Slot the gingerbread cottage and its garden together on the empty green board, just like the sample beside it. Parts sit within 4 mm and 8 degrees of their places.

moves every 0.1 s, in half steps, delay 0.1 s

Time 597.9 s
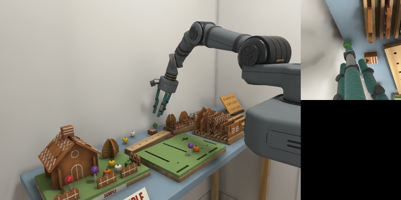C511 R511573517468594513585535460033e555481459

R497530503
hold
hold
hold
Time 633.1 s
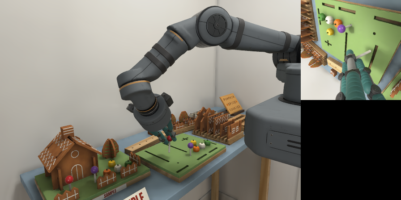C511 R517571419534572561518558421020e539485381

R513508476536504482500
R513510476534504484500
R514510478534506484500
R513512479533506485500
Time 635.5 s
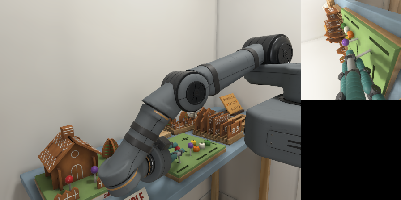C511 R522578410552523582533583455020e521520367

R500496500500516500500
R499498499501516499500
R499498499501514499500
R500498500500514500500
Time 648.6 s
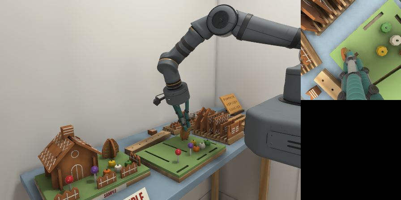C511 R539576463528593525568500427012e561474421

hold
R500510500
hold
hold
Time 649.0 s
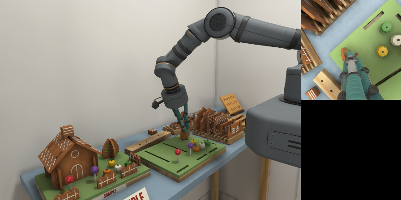C511 R539577463530591529569500427012e559476420

hold
hold
hold
R500504500
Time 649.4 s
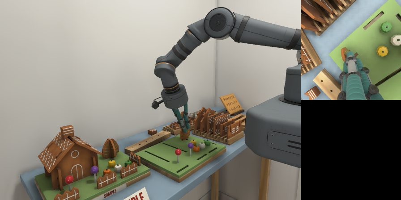C511 R539577463530591528569500427012e559476420

R500500500497500500515
R500498500
hold
hold
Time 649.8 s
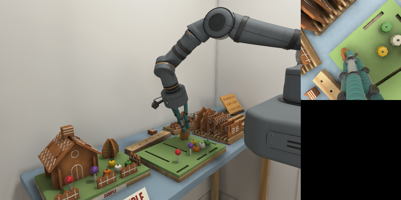C511 R539577463530591528569499427017e559475420

R500500500
hold
hold
hold
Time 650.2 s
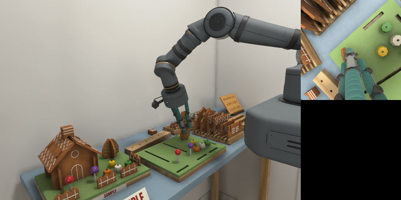C511 R539577463530591527569499427027e559475420

hold
hold
hold
hold
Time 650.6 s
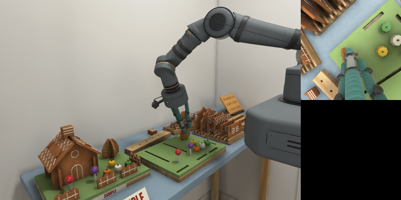C511 R539577463530591527569499427027e559475420

hold
R493478493
R486454488
R486436497500492500500
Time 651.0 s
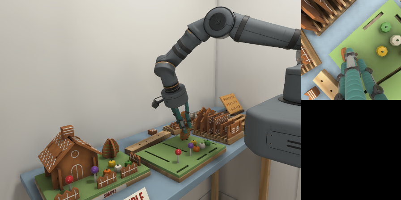C511 R538575462530591527569499427027e559474420

R496436515496486499500e516466502
R501452538493476498500
R505474554490468498500
R505486559490464498500
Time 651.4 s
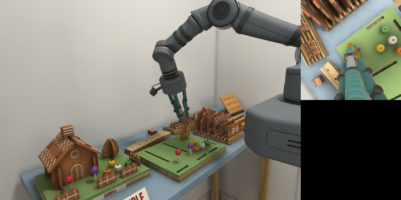C511 R536564464528592528574498433027e562467420

R503490561490464498500
R505490559490464498500
R506492561490462498500
R506494561490462498500
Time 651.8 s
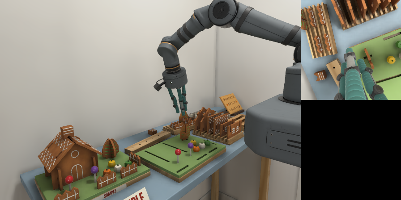C511 R537560478521594527590492458027e565465427

R505498559492464500500
R505502559492464500500
R505506559490462498500
R505510559490462498500
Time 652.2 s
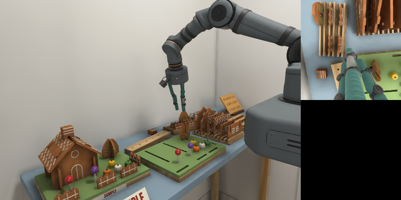C511 R539560491515596525598489485027e568466435

R505516559490462498500
R506518558492462500500
R506520558492462500500
R505524559492464500500
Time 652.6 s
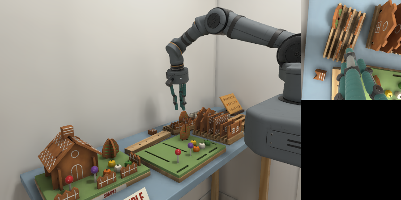C511 R540563503509598520598488513027e568470445

R505526559493464498500
R505526559493462498500
R505524557493464498500
R506524547493472498500
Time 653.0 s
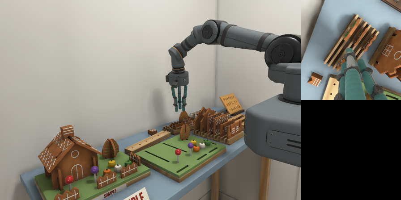C511 R541568516505599515591489540027e566479456

R504522533496480499500
R503514520
hold
hold
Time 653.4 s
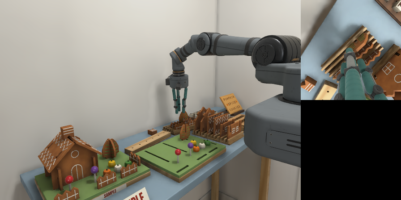C511 R542572523504599511584490554027e563488462

hold
R500506500
R501514501
R503522500
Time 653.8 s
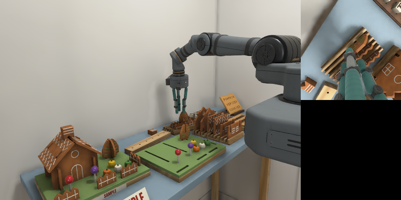C511 R542573523504599512584490554027e563488462

R503526503
R501526504
R500524503
R499514501
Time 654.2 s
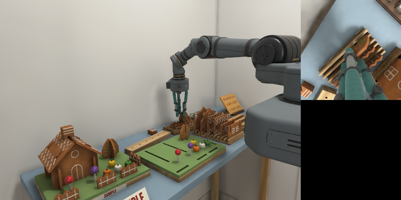C511 R542577524504599512584490554027e563492463

hold
R501500501
R500500500500498500480
hold
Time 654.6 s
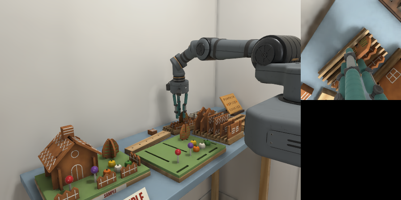C511 R542580524504599512584490554027e563493463

R500500500
hold
hold
hold
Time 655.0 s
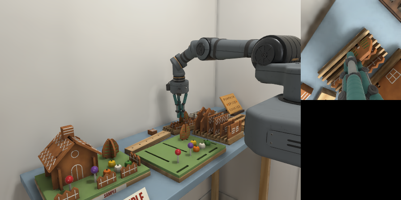C511 R542580524504599512583490554010e563493463

hold
hold
R501476499500502500500
R500450494500504500500e506468492
R499426479499514501500e509450486
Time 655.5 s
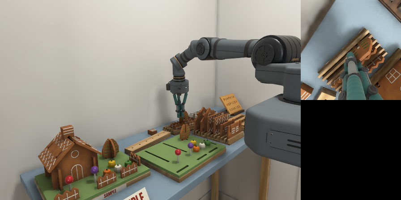C511 R542579524504599512583490554009e563492463

R496418462497526500500
R494422453497534500500
R492436449497536500500
R492444449497536500500
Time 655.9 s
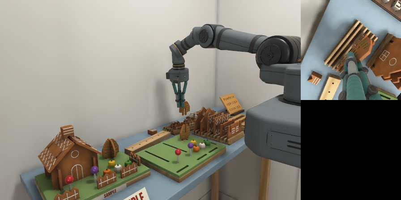C511 R542564519505599511590491543009e565479458

R492446449497538500500
R494450448496538499500
R492456449496536499500
R492466449496536499500
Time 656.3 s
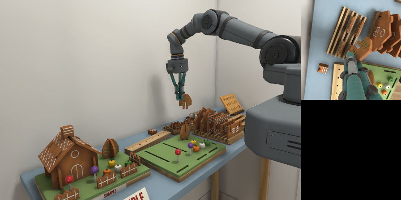C511 R540550507508599508599491514009e565468451

R494474450497538500500
R494480450497538500500e505484479
R492488449496536501500
R491498450496536501500
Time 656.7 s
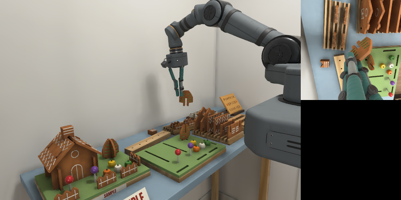C511 R538544496509599504599491486009e566462446

R491504450497538500500
R491512450496538499500
R491520450496536501500
R492524452496536501500
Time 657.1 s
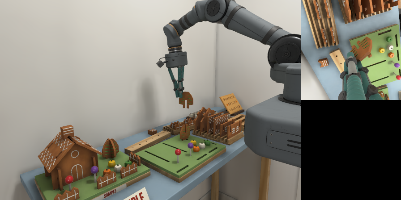C511 R536545485509600499591491460009e567460441

R492524452497536500500
R492526452497536500500
R492530455497534500500
R495532466499526501500
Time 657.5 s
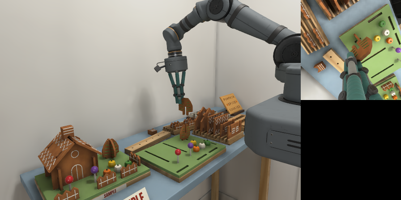C511 R535549476509600496579491440009e567459438

R495530477499516501500
R497518489499508501500
R499506496
R500500500
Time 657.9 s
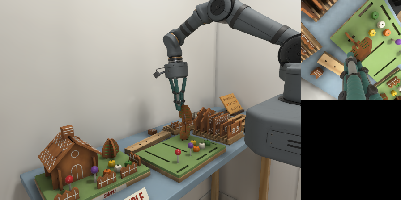C511 R534556470507600493568490427009e567460436

hold
hold
R500506500497502500500
R501514501
